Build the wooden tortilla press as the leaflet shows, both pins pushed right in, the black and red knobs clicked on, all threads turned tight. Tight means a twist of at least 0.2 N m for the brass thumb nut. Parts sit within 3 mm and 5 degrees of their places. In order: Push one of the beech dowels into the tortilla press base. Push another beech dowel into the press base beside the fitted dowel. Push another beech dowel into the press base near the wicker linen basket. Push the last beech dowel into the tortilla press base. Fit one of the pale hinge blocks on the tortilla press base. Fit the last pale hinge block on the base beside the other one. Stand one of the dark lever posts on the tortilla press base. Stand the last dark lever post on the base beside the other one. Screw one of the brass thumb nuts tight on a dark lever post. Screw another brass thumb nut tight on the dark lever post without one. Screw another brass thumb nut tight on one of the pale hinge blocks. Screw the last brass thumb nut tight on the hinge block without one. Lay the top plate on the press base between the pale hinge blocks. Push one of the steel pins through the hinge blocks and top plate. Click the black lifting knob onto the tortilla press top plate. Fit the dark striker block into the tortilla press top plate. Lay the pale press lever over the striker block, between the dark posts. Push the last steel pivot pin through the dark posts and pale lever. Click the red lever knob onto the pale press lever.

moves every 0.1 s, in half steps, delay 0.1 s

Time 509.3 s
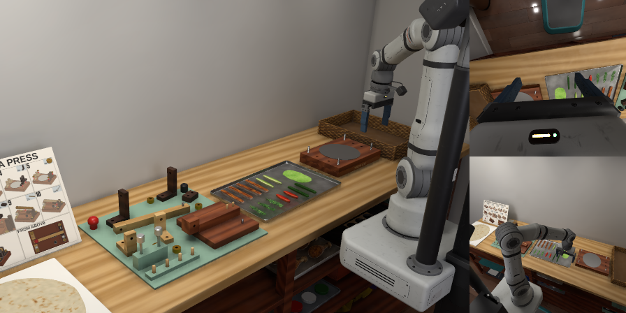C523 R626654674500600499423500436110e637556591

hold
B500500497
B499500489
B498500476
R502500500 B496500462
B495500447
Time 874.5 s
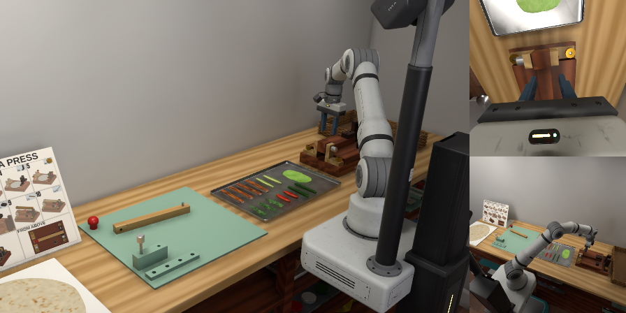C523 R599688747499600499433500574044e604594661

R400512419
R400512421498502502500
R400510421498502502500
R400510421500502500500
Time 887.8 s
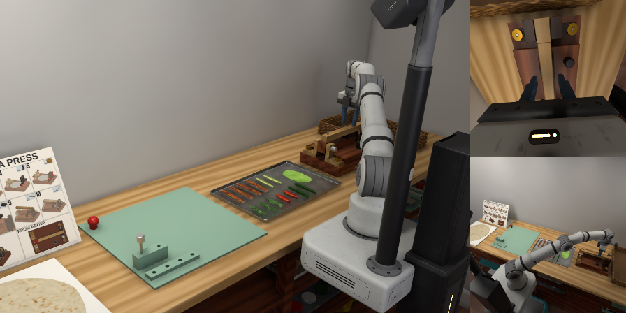C523 R625683766499600499568500427042e617620675

R434482425
R423498412
R415504404498502500500
R415506402498502500500
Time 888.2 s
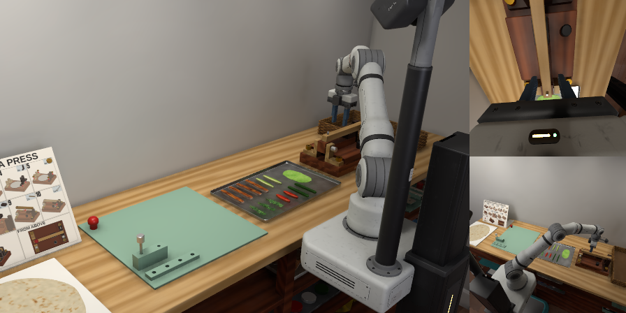C523 R611679750500600500568500427042e611596663

R415508402
R415508400
R415506400
R415506402
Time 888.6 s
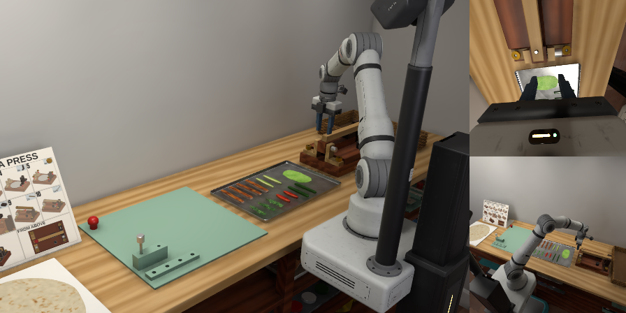C523 R592681728500600500568500426042e602581648

R415506404500502500500
R413506402
R413504402
R415506402
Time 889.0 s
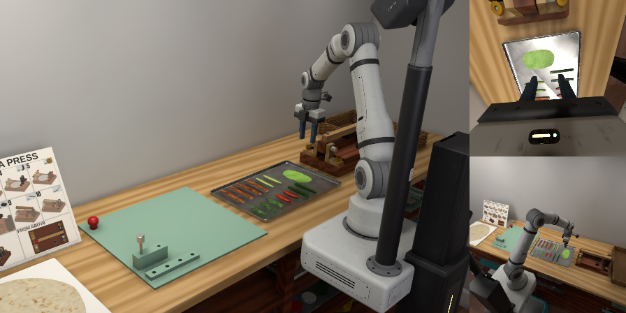C523 R573682707500600500567500426042e595572635

R415506402
R415506402
R413506404
R413506404
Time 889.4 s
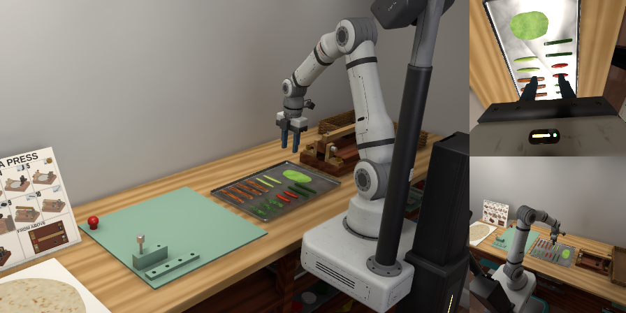C523 R555683686501600500567500426042e589566623

R413506402498502500500
R415504402
R413506402
R413506404
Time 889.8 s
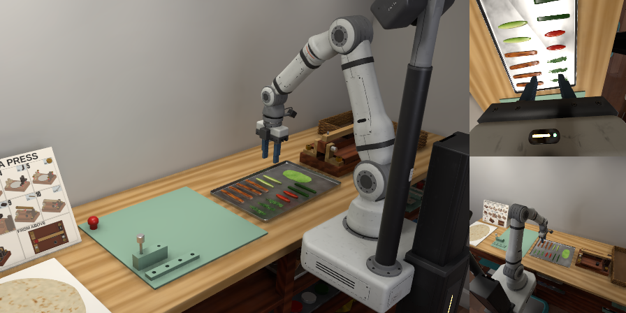C523 R536685664501600500566499425042e583564613

R413506402
R413504402
R411506403500502502500
R411506405
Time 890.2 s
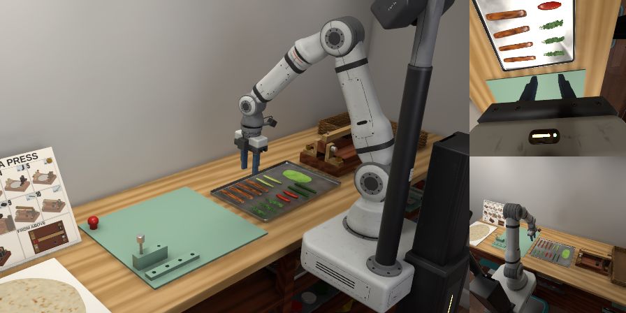C523 R518686643501600500566499425042e576564606

R411506405
R411506403
R411506403
R411506403
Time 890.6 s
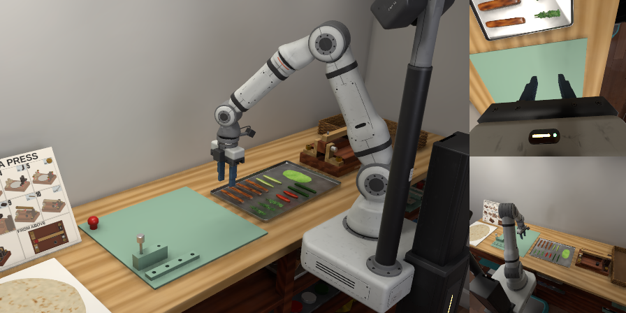C523 R499687622501600501566500424042e566567599

R411506403
R411506403498502500500
R411506403
R411506403
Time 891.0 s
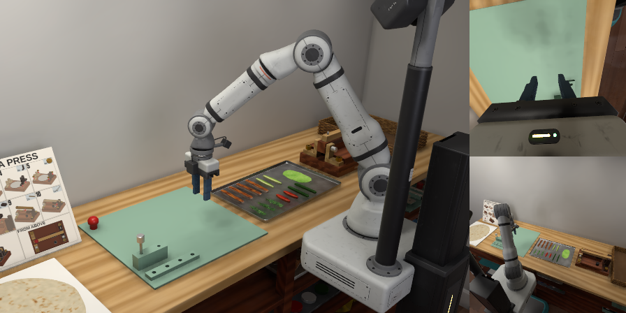C523 R481689601501600500565499424042e554572591

R413506402
R413506402
R413506402
R413506404
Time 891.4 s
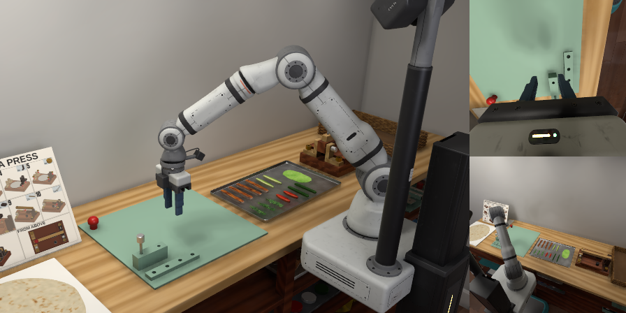C523 R462690579501600500565499424042e542581582

R417506406
R434508423498502502500
R453510446
R475508473
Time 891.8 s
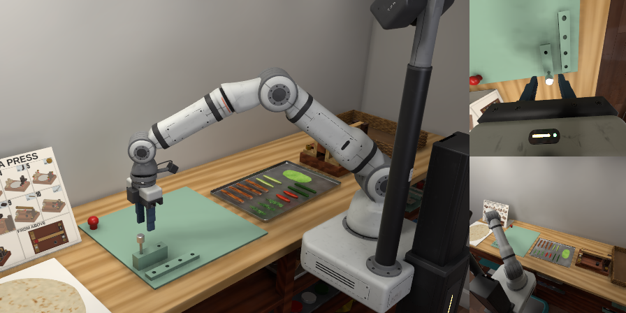C523 R446692561501600500564499423042e531593573

R489506491500500500500
hold
hold
hold
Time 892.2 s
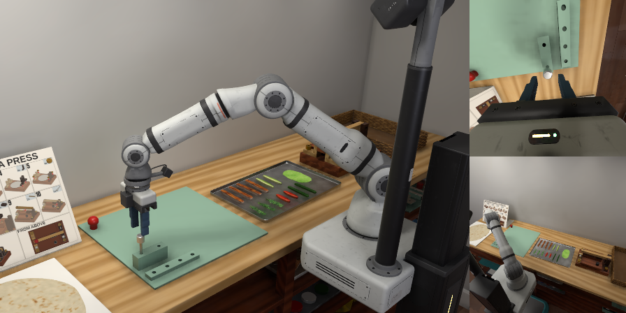C523 R444693559501600500564499423042e528597571

hold
R502514500
R502530500
R502538500
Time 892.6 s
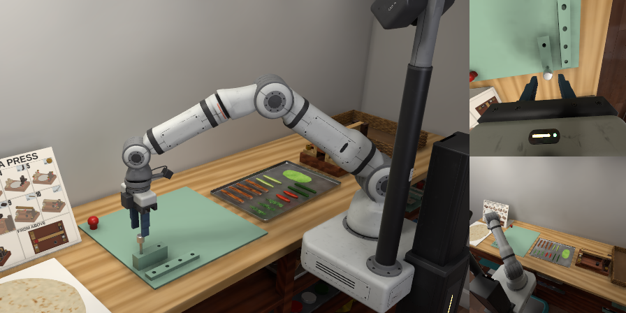C523 R444695559501600500564499423042e528597571

R500534500
R500520500
hold
hold
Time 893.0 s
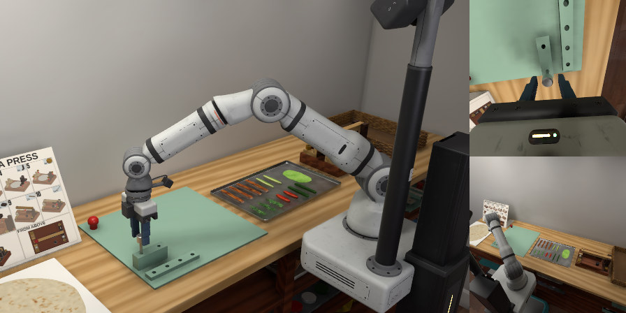C523 R444701559501600500564499423042e526600571

R500498500500500502460
R500500500500500502460
R502500500500500500460
R502500500500500498460
hold
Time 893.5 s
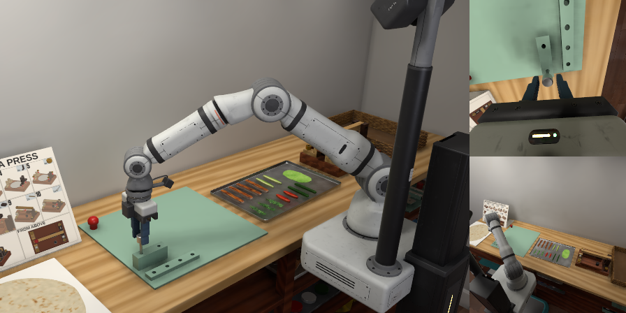C523 R444701559500600500564500423031e526600571

hold
hold
hold
R500482500
R500464500
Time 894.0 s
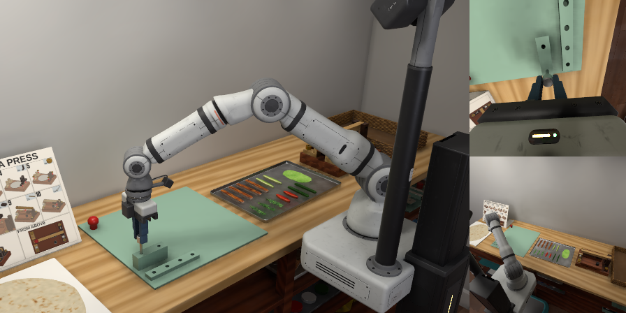C523 R444701559501600500564499423020e526600571

R500438500
R502420502
R506414504500502500500
R517422511498508500500
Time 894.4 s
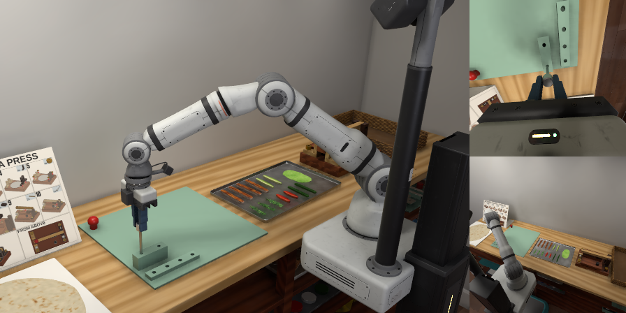C523 R444689559501600500564499423020e529595571

R540446530492522496500
R567472551486536495500
R588492566483544491500
R598500571481550489500
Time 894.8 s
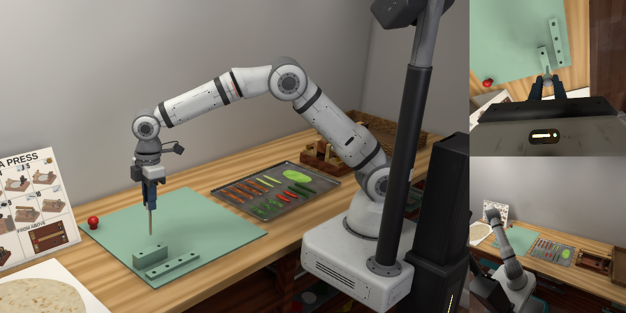C523 R452677565502600494551494414020e538585576

R600504575481552489500
R602504577481552489500
R602504575481552489500
R600504575482552491500
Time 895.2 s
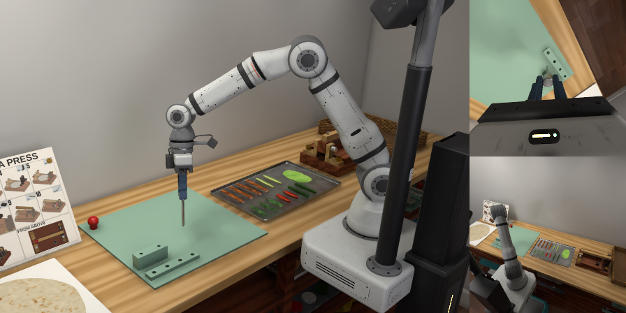C523 R474677581504598478515478404020e552573587

R598502575480552491500
R598500577480552491500
R598500577480552491500
R596502575478552491500
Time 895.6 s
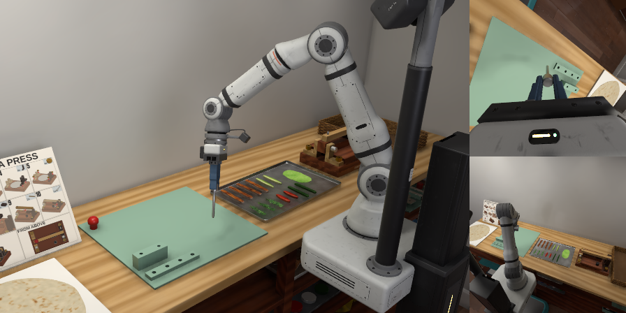C523 R496678598498593463475464410020e566566596

R596502577478552493500
R596500579480552495500
R596500577478550495500
R594500577478550495500
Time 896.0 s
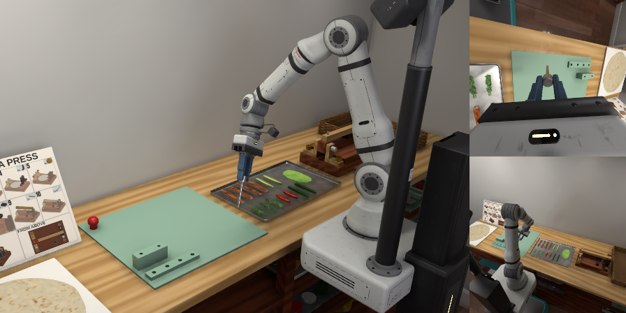C523 R516678614485586451441452435020e579563604

R594500581478550495500
R594500581478550497500
R594500581476550499500
R594500583476550499500
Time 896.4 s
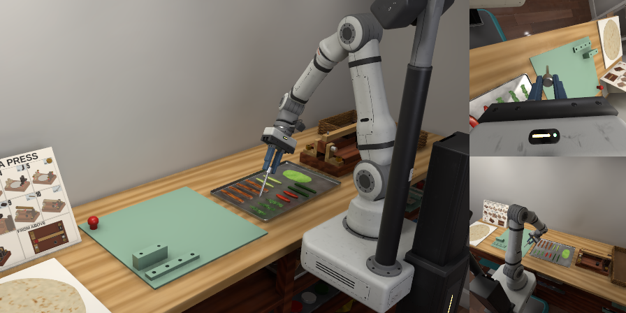C523 R537678631466577446421445471020e589562612

R594502583474548501500
R594502583474548501500
R595502585476548503500
R595502587476548503500
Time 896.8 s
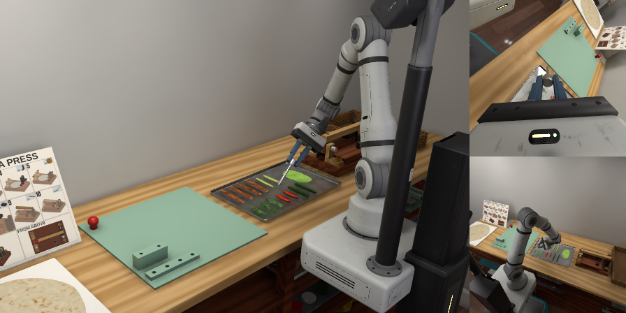C523 R557678649445566449419443513020e600565624

R595504587476548505500
R595504587476548507500
R595504587474548509500
R597506589477548511500
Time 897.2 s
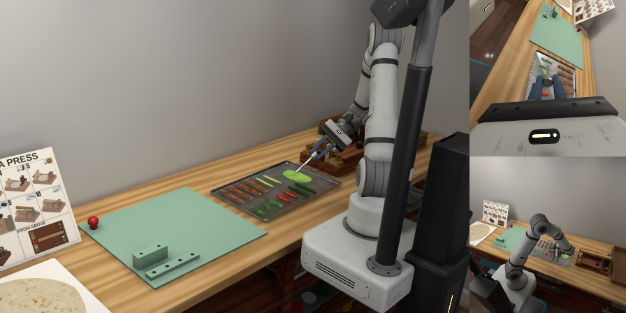C523 R577678668426555462433445551020e615571635

R597508591477546511500
R597508591479546513500
R595508591479546515500
R597510591479546517500
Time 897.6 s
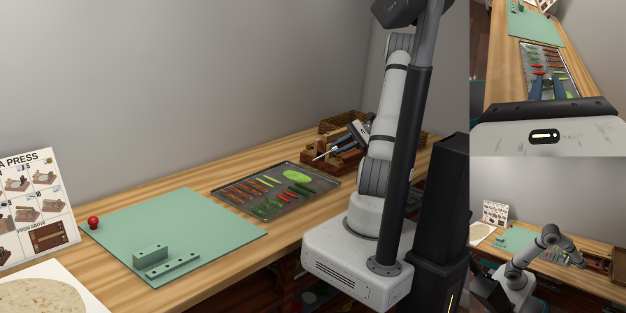C523 R598679687411542482461452579020e631581644

R599512591479546517500
R599514591481546519500
R597514591483546519500
R599514593483546521500
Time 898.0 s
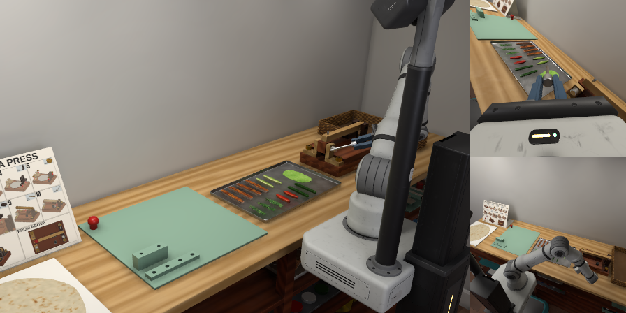C523 R620682706405529509497463593020e647593650

R599516593483546523500
R601516593485544525500
R601518593487544525500
R601520591489544525500
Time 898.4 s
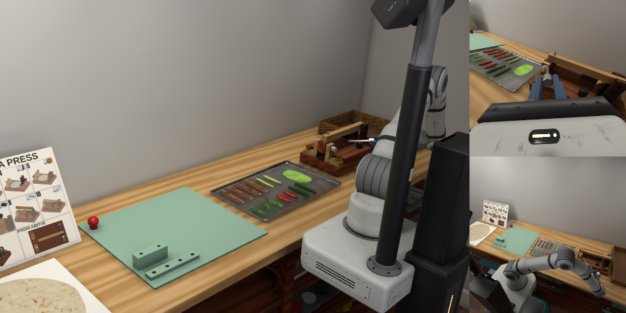C523 R642685726409516537534478592020e659606653

R601520591491544524500
R595520589491542524500
R569516585493534522500
R538512574497526516500
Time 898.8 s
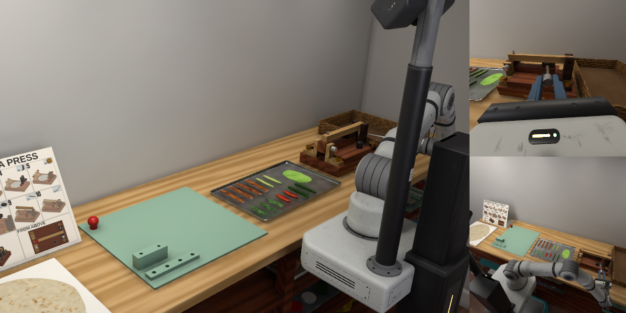C523 R664689745423505564563494577020e667621655

R505508558498514508500
R484502539500506504500
R481500523
R487500511
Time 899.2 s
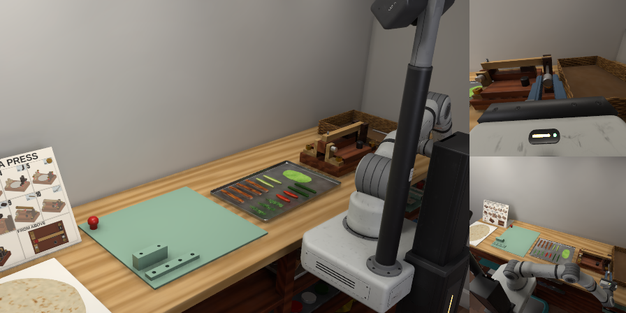C523 R668691757431500573573501569020e667629659

hold
hold
hold
hold
R494500506
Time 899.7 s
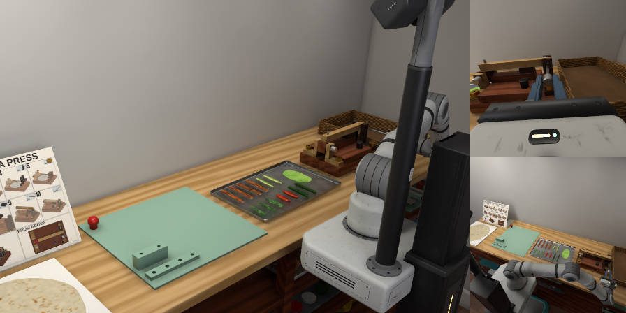C523 R666691758431499573573501569020e666629660

R487500513
R483500517
R481500519
R485500517
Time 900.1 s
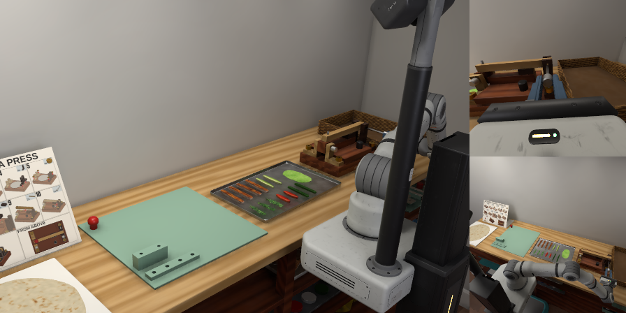C523 R663691761431500573573501569020e664629661

R489500513
hold
hold
hold
R489502511
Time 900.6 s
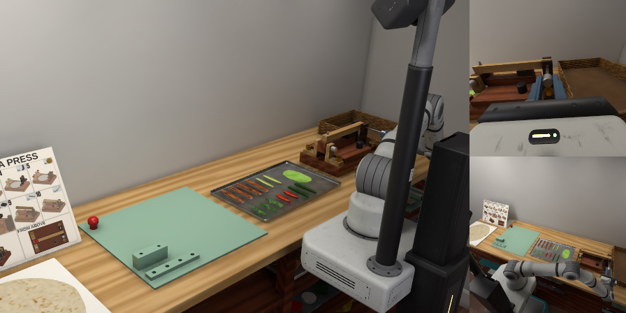C523 R662691763431499573573500569020e663630662

R483500517
R479502521
R479502521
R485502515
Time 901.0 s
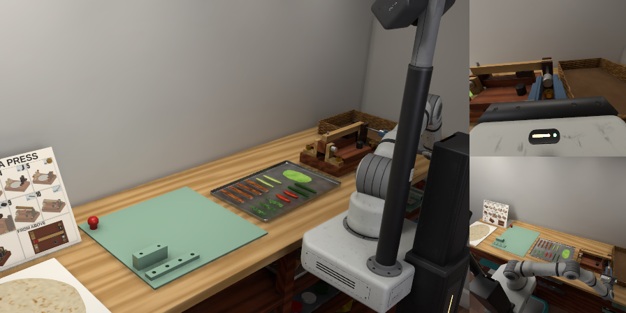C523 R660691765431499573573500569020e662631663

hold
hold
hold
R487500515
R477500523
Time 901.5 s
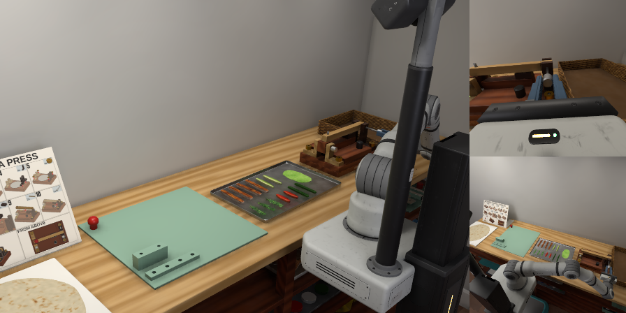C523 R659691766431499573573501569020e661631664

R470500530
R468502532
R468502534
R468502534
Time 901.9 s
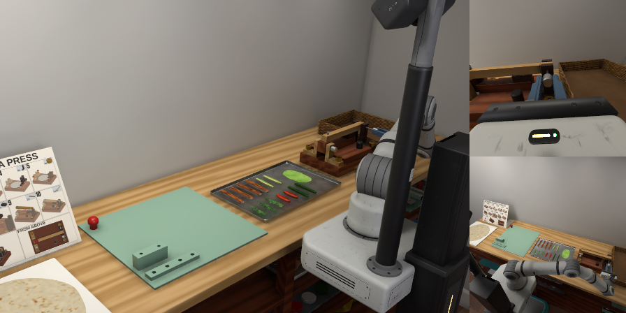C523 R654691771431499573573501569020e658632666

R470500530
R475500525
R479500521
R483502517
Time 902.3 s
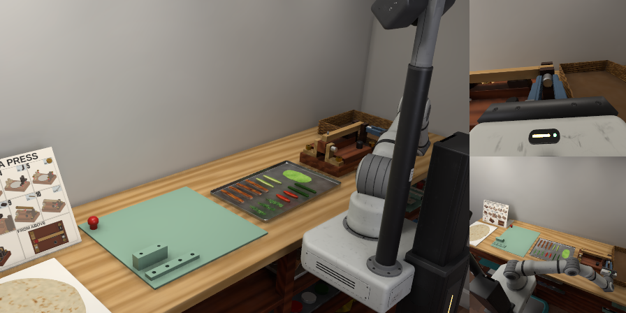C523 R649691776431499572572501569020e655634668

hold
hold
R494502506
R498502502500500500516
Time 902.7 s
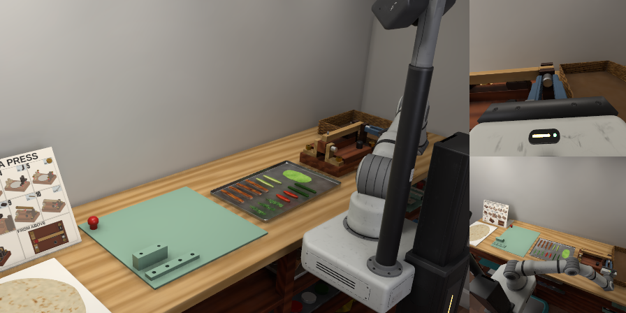C523 R649691777431499572572501569020e654635669

hold
hold
hold
hold
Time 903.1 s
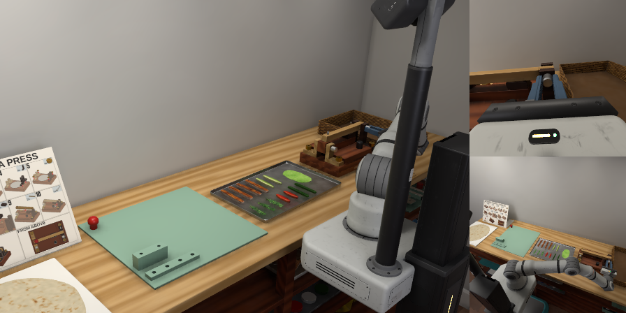C523 R649691777431499572572501569020e654635669

hold
hold
R502498498
hold
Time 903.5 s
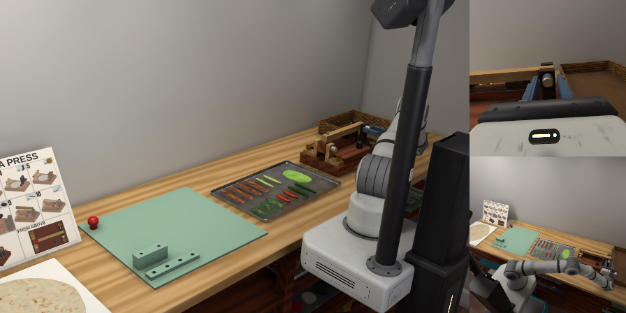C523 R648691777431499572572501569036e654635669

hold
hold
R515500483
R532498464498500500500
R547494439494498498500
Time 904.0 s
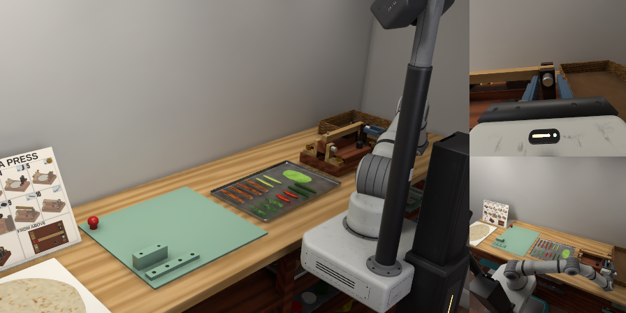C523 R649691776431499572572501569036e655634668

R546490425490492499518
R506474424476484497500
R458462430460474494500
R416456432455470488500
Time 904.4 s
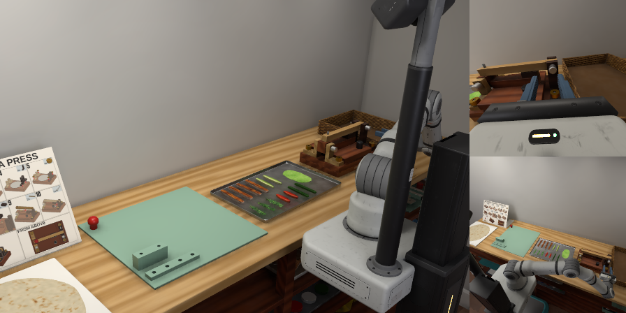C523 R657688761427507568569507572044e660624662

R398464433457470486500
R390470434461472484500
R386476432465474484500
R384480430471476483500
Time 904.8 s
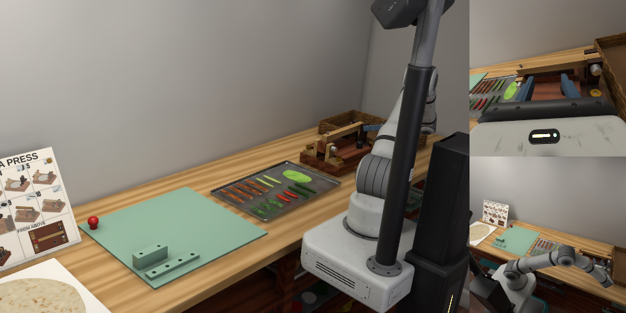C523 R637680747417532546554525580054e650603656

R384484430475478483500
R386488430479480481500
R386492432483480481500
R386496432485482483500
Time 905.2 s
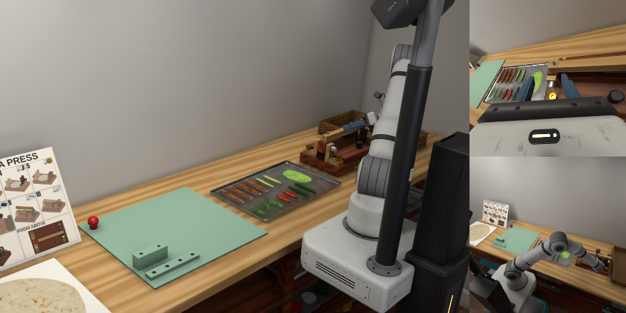C523 R612677731417549525545534583054e635588650

R386498434487484483500
R388498434489484483500
R390500434491484484500
R390502434493486484500
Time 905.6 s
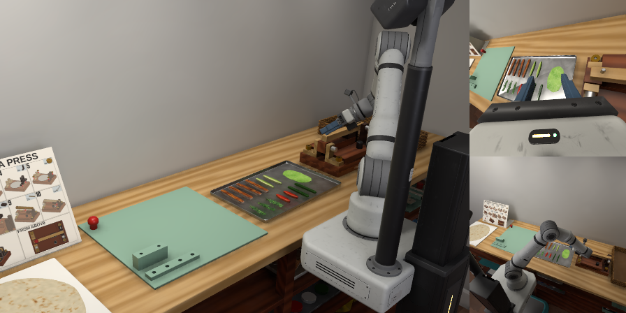C523 R588676717422562510540536584054e620577643

R390504434495486486500
R388504434497486486500
R390506436499488486500
R390506436499488488500
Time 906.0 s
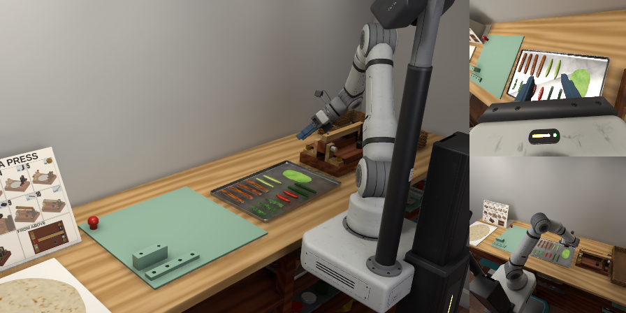C523 R564677702429571500535535587054e607571635

R390506436499488488500
R390506436499488488500
R390506436501490490500
R390508436503490490500
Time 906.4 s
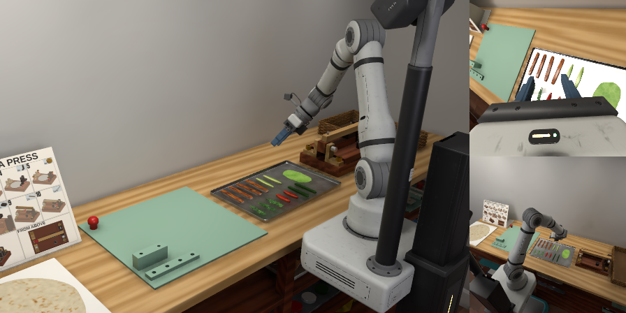C523 R540679688437577494530532590054e595568628

R391510438504490492500
R389510438504490492500
R389510438506488492500
R391508438506488494500
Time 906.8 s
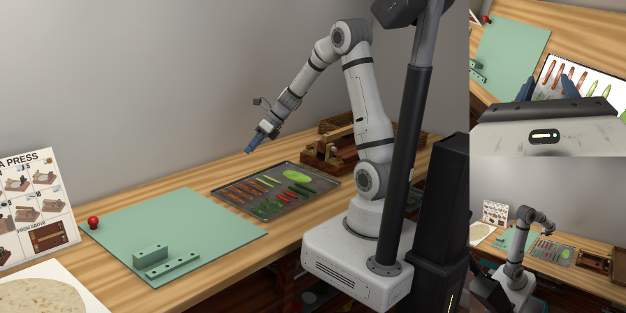C523 R516681674443582491526528593054e584568622

R391508438504490494500
R389508438504490496500
R389510438506490496500
R389510438508490498500
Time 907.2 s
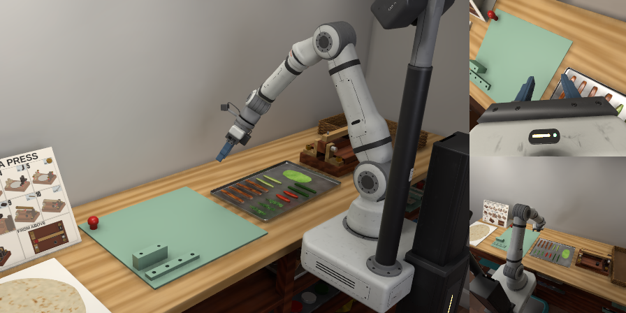C523 R492683660449585490519523596054e571570618

R389510438508490498500
R389510440508488498500
R389510440506488500500
R391510438506490500500
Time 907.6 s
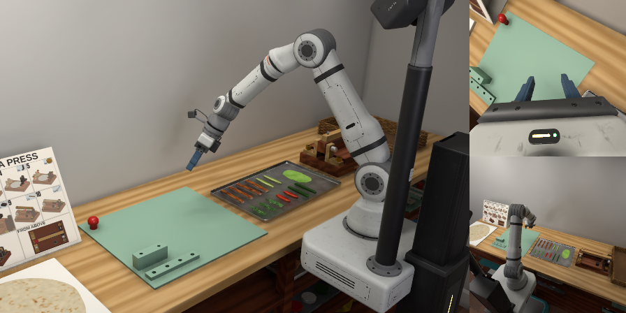C523 R468686647452587491511516598054e557576614

R391510438508490500500
R389508438508488500500
R387508440506488502500
R387508440506488504500
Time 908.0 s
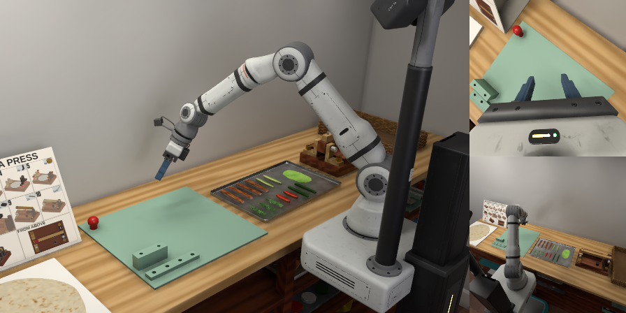C523 R444688633454588492503511599054e543585609

R389508440508488504500
R389508438508486506500
R389510440506486506500
R393514444506488504500
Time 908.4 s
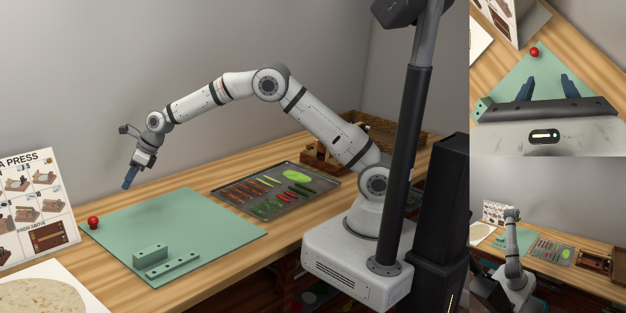C523 R419690619453588492493505600054e528599603

R403520449506490504500
R432538462504492504500
R461556480502494504500
R484558495
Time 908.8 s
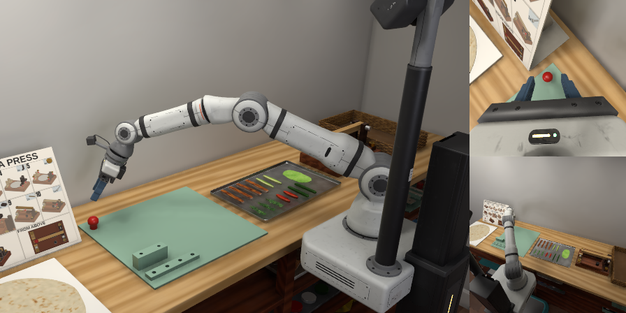C523 R399695608452587492486501599054e516619598

R494546500
R500528500
R500512500
R502504500
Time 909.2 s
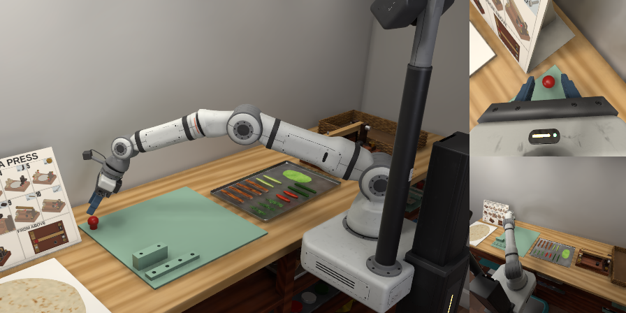C523 R397705607451587492484500599054e513627598

hold
hold
hold
R500514500
